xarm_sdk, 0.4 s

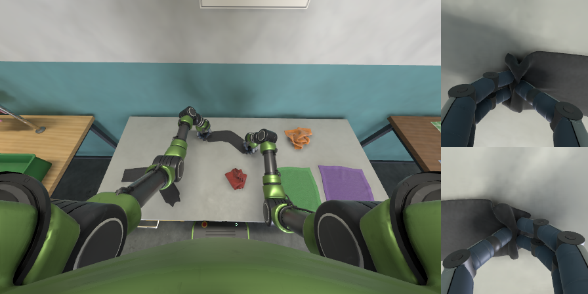R 558 -182 817, 1 0 -100, -71 -70 -1, 5, tips 0 -12 145, 12 12 146, -12 9 146. L 663 108 818, 0 0 -100, 15 -99 0, 2, tips 0 9 145, 12 -9 147, -12 -11 146. Base. Head 0 60. Camera 100 0 1651, 50 0 -87, 0 -100 0
right.set_servo_cartesian([558.2, -181.5, 817.3, -179.6, -0.2, -45.5])
right.set_gripper_position(32)
right.move_thumb(0.0, -11.7, 144.7)
right.move_index(11.5, 11.6, 146.2)
right.move_middle(-11.5, 8.7, 146.3)
left.set_servo_cartesian([662.8, 107.6, 817.9, -179.9, -0.2, 8.4])
left.set_gripper_position(15)
left.move_thumb(0.0, 9.2, 145.1)
left.move_index(11.5, -9.2, 146.8)
left.move_middle(-11.5, -11.1, 146.5)
base.move(0.0, 0.0, 0.0)
head.move(0.0, 60.0)

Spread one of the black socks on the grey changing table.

right.set_servo_cartesian([559.4, -180.5, 815.6, -179.7, -0.2, -45.4])
right.set_gripper_position(0)
right.move_thumb(0.0, -6.5, 145.0)
right.move_index(11.5, 4.7, 146.5)
right.move_middle(-11.5, 2.8, 146.4)
left.set_servo_cartesian([662.0, 106.4, 816.3, -179.8, -0.1, 8.4])
left.set_gripper_position(0)
left.move_thumb(0.0, 2.6, 145.3)
left.move_index(11.5, -0.6, 146.3)
left.move_middle(-11.5, -2.7, 146.8)
base.move(0.0, 0.1, 0.0)
